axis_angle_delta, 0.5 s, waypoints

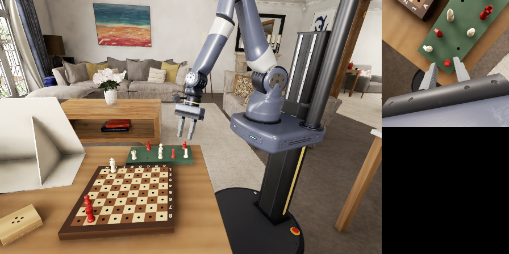R 420 -30 859, 28 20 -94, 58 -81 0, 36. Base. Camera 683 601 1182, -38 -84 -39, -92 40 4

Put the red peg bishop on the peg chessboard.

position: -0.1 0.0 -3.0; rotation: -0.03 0.08 -1.00 0.5; gripper: 3.7
base: 0.0 0.0 0.0
